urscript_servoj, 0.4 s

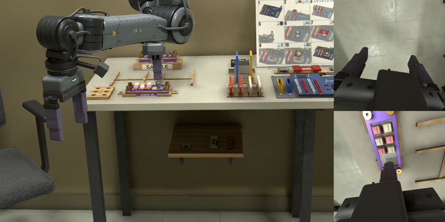R joints 52 25 -108 100 -60 -40 144, 257 -92 63, 0 0 -100, 27 -96 0, 0. L joints 0 2 70 101 5 -103 -75, 166 627 169, 0 0 -100, 0 -100 0, 94. Torso joints 585. Base. Camera -470 1595 616, 36 -87 -35, -93 -37 -5
servoj([0.9002, 0.4340, -1.8882, 1.7476, -1.0474, -0.6957, 2.5171]) # right
rq_move(255) # right
servoj([-0.0087, 0.0364, 1.2176, 1.7586, 0.0919, -1.7908, -1.3073]) # left
rq_move(0) # left
set_torso([0.585])
set_base([0.000, 0.000, 0.0000])

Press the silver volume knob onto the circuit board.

servoj([0.8868, 0.4303, -1.8957, 1.7209, -1.0168, -0.6964, 2.4870]) # right
rq_move(254) # right
set_base([0.000, 0.000, 0.0001])
